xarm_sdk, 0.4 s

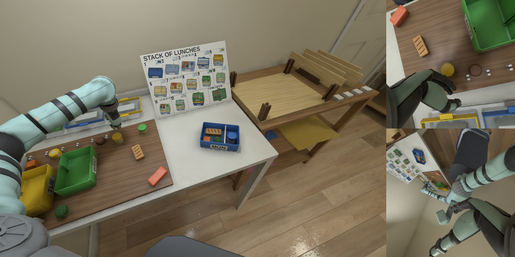R 139 -452 630, 38 83 41, -28 53 -80, 81, tips 13 -10 103, 18 89 104, 3 90 105. L 490 513 89, 28 72 -64, 24 59 77, 18, tips 13 -24 104, 20 -55 105, 6 -55 105. Base. Head 16 42. Camera 135 23 569, 63 21 -75, 28 -96 -3
right.set_servo_cartesian([139.0, -451.8, 629.8, -62.7, 25.6, -11.9])
right.set_gripper_position(850)
right.move_thumb(12.6, -10.3, 103.3)
right.move_index(17.8, 89.0, 104.3)
right.move_middle(3.4, 89.6, 105.3)
left.set_servo_cartesian([490.5, 513.4, 89.4, 129.5, 0.0, 158.4])
left.set_gripper_position(194)
left.move_thumb(12.7, -23.9, 104.1)
left.move_index(19.8, -55.0, 105.0)
left.move_middle(5.6, -54.9, 104.9)
base.move(0.0, 0.0, 0.0)
head.move(16.1, 41.7)

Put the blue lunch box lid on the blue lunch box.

right.set_servo_cartesian([139.1, -451.8, 629.9, -62.6, 25.7, -11.9])
left.set_servo_cartesian([477.7, 583.5, 88.8, 122.4, 0.2, 142.8])
left.set_gripper_position(196)
left.move_thumb(12.7, -23.6, 104.2)
left.move_index(19.9, -54.4, 105.2)
left.move_middle(5.2, -54.7, 105.1)
